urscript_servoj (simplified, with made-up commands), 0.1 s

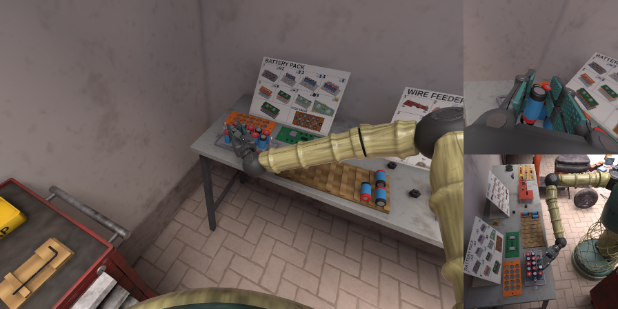R joints 95 17 56 102 -19 59 119, 858 163 115, 87 49 -6, 49 -86 13, 31. Torso joints 633. Base. Camera 131 17 666, 71 16 -69, 21 -98 0
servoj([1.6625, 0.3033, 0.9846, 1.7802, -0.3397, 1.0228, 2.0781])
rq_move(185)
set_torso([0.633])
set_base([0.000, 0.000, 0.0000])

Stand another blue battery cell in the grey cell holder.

servoj([1.6557, 0.3019, 0.9797, 1.7753, -0.3523, 1.0276, 2.0761])
rq_move(210)
set_base([0.000, 0.000, -0.0001])
